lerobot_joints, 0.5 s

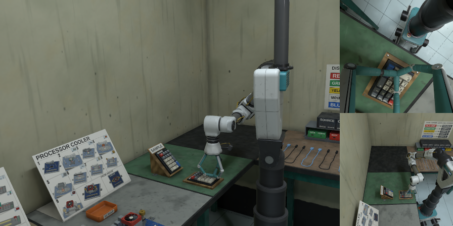R joints 37 48 -85 141 40 -95 9, 286 -111 12, 0 0 -100, 17 99 0, 0, tips 0 -4 167, 5 3 167, -4 3 167. Torso joints 438. Base. Camera -156 1266 724, 42 -88 -24, -91 -42 -6
{"j1.pos": 36.8, "j2.pos": 47.5, "j3.pos": -85.0, "j4.pos": 140.9, "j5.pos": 39.9, "j6.pos": -94.7, "j7.pos": 9.2, "grip.pos": 0, "thumb_x.pos": 0.0, "thumb_y.pos": -4.3, "thumb_z.pos": 166.5, "index_x.pos": 5.1, "index_y.pos": 3.0, "index_z.pos": 166.7, "middle_x.pos": -4.1, "middle_y.pos": 2.9, "middle_z.pos": 167.2, "t1.pos": 437.6, "forward.pos": 0.0, "left.pos": 0.0, "turn_left.pos": 0.0}

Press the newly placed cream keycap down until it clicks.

{"j1.pos": 43.4, "j2.pos": 44.8, "j3.pos": -79.2, "j4.pos": 139.8, "j5.pos": 50.6, "j6.pos": -98.8, "j7.pos": 8.3, "grip.pos": 22, "thumb_x.pos": 0.0, "thumb_y.pos": -23.4, "thumb_z.pos": 167.5, "index_x.pos": 25.7, "index_y.pos": 15.1, "index_z.pos": 167.0, "middle_x.pos": -24.8, "middle_y.pos": 14.8, "middle_z.pos": 167.6, "t1.pos": 437.6, "forward.pos": 0.1, "left.pos": 0.0, "turn_left.pos": 0.0}
